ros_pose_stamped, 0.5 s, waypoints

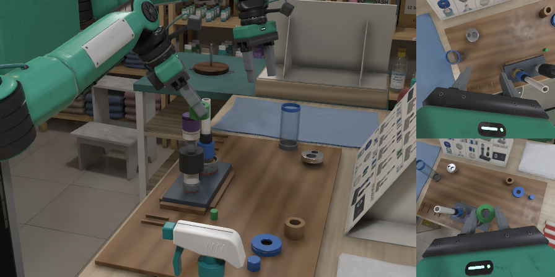R 539 -96 246, 51 25 -82, 44 -90 0, 40. L 606 195 235, 22 -11 -97, -44 -90 1, 66. Base. Camera 860 -1105 619, -26 88 -39, 96 29 1
right_pose: {position: {x: 0.5385, y: -0.0961, z: 0.2457}, orientation: {x: -0.929, y: -0.218, z: -0.292, w: 0.067}}
right_gripper: {position: 0.0398}
left_pose: {position: {x: 0.6059, y: 0.1950, z: 0.2353}, orientation: {x: 0.967, y: -0.222, z: 0.120, w: 0.031}}
left_gripper: {position: 0.0655}
base: {forward: 0.0000, left: 0.0000, turn_left: 0.000}

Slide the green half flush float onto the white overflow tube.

right_pose: {position: {x: 0.5110, y: 0.0458, z: 0.2464}, orientation: {x: -0.930, y: -0.214, z: -0.292, w: 0.066}}
right_gripper: {position: 0.0000}
left_pose: {position: {x: 0.6678, y: 0.2909, z: 0.1650}, orientation: {x: 0.995, y: -0.099, z: 0.002, w: 0.000}}
base: {forward: 0.0001, left: 0.0000, turn_left: 0.000}
